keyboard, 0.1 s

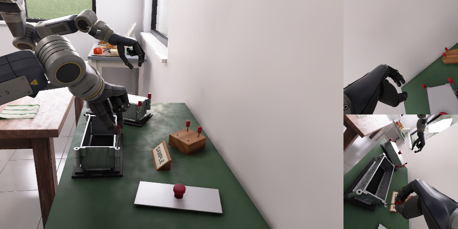R -115 284 583, 37 92 10, 4 -13 99, 5, tips 15 35 124, 24 54 125, 6 58 125, -10 43 56, -22 42 51. L -127 222 1030, 39 92 3, -92 39 -8, 20, tips 15 -29 125, 24 -64 126, 7 -64 126, -10 -40 66, -21 -39 60. Base. Camera 426, 3 38 92, 100 -8 0

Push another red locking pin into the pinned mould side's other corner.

R> f7 x5 L> x1
